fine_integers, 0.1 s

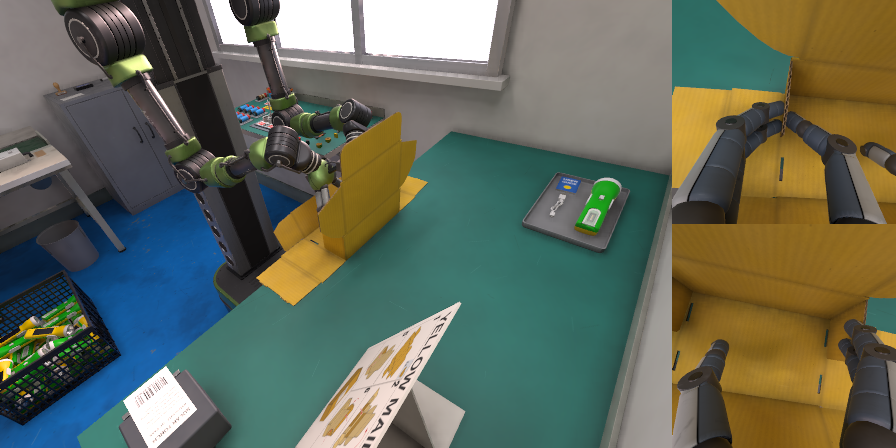R 597 -25 79, 54 3 -84, 25 -96 13, 126, tips 0 -72 146, 12 73 147, -12 70 148. L 606 140 64, 65 0 -76, 0 -100 0, 0, tips 0 8 144, 12 -6 147, -12 -8 146. Base. Camera 1082 -510 602, -57 53 -63, 74 66 -12
59736,-2482,7940,29322,4323,8688,12610,0,-7250,14614,1152,7255,14675,-1151,6970,14756,60586,13976,6385,29471,75,10846,0,0,792,14449,1151,-639,14702,-1152,-757,14628,0,0,0

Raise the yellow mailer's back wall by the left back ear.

59180,-2917,8977,26603,10448,8791,12610,0,-7285,14594,1151,7322,14647,-1151,7159,14683,60603,13982,5986,29523,42,10703,0,0,-234,13948,1151,548,14207,-1152,223,14140,7,-20,-1
